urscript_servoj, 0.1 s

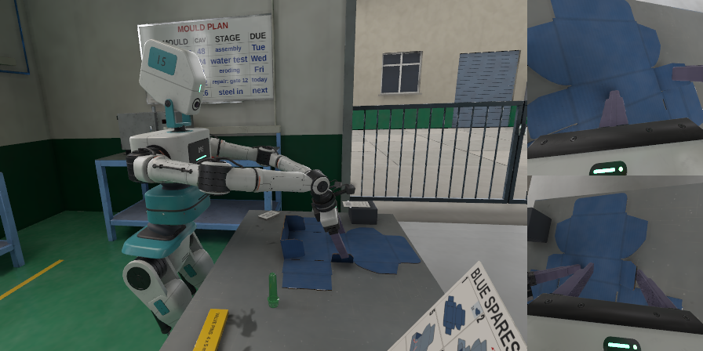R joints 90 26 -101 59 -77 53 -149, 679 -132 80, 33 33 -88, 4 -94 -34, 100. L joints 77 17 -90 58 -92 48 -144, 664 25 18, 34 -41 -85, -11 -91 40, 0. Torso joints 316. Base. Camera 609 -1093 544, -19 95 -23, 98 19 -4
servoj([1.5706, 0.4581, -1.7700, 1.0371, -1.3388, 0.9295, -2.6066]) # right
rq_move(56) # right
servoj([1.3404, 0.2953, -1.5734, 1.0049, -1.6014, 0.8427, -2.5129]) # left
rq_move(255) # left
set_torso([0.316])
set_base([0.000, 0.000, 0.0000])

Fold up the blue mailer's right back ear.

servoj([1.5276, 0.4683, -1.7078, 1.0258, -1.2737, 0.8982, -2.6509]) # right
rq_move(96) # right
servoj([1.3238, 0.2840, -1.5764, 0.9783, -1.5954, 0.8428, -2.5303]) # left
set_base([0.000, 0.000, -0.0004])
